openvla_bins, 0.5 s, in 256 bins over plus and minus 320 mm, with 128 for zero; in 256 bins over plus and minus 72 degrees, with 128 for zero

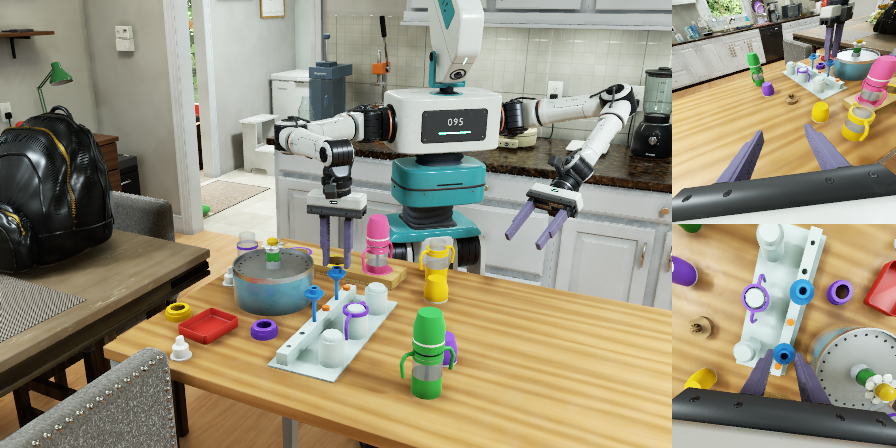R 2 87 1495, 0 94 34, -95 -10 28, 40. L 464 36 1570, -64 69 -35, -66 -25 71, 75. Base. Camera 715, 0 -94 -33

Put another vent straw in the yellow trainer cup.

128 132 130 128 128 128 29 128 128 128 128 128 128 149 128 128 128
